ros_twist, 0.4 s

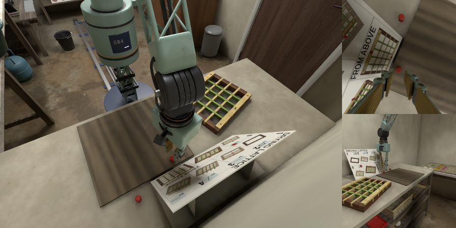R 906 -73 89, -2 1 -100, -96 -28 1, 33. Camera 1128 -228 680, -51 32 -80, 49 87 3

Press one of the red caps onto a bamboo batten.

twist: {linear: {x: 0.006, y: -0.007, z: -0.018}, angular: {x: 0.00, y: 0.00, z: 0.00}}
gripper: {position: 0.033}
